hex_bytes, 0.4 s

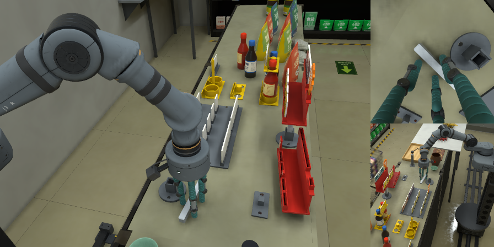R -35 633 489, 0 100 0, -91 0 42, 44. Base. Camera 649, -5 60 80, 100 9 0

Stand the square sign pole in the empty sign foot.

7FE800811800800800F7C800800800
